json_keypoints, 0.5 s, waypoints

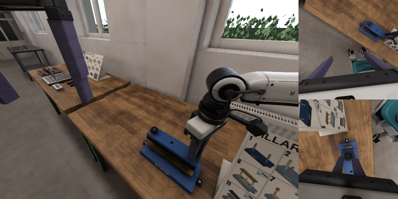R 369 -167 168, 0 0 -100, -52 85 0, 29. L 328 178 429, 0 0 -100, 0 -100 0, 128. Base. Camera 159 -2 527, 84 -2 -55, -2 -100 0
{"right": {"points": [368.6, -166.5, 287.8, 381.9, -187.6, 167.9, 356.3, -145.8, 167.8]}, "left": {"points": [327.7, 178.3, 549.0, 327.7, 104.2, 429.1, 327.6, 252.2, 429.0]}, "base": [0.0, 0.0, 0.000]}

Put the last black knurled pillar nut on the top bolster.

{"right": {"points": [368.7, -166.5, 281.5, 373.6, -175.9, 161.5, 364.7, -157.5, 161.5]}, "left": {"points": [327.6, 178.3, 549.0, 327.6, 104.2, 429.1, 327.6, 252.2, 429.0]}, "base": [-0.3, 0.0, 0.000]}
